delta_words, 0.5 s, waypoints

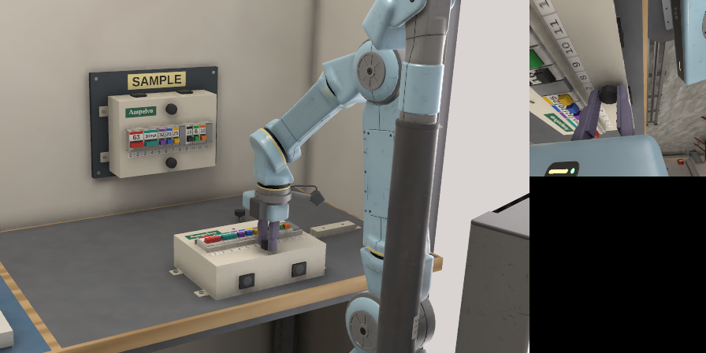R 32 534 1355, 0 100 0, 55 0 -84, 24. Base. Camera 621, 1 28 96, 100 -4 0

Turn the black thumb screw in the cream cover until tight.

R left 11 near 1 cw 54 close 5 B500500500
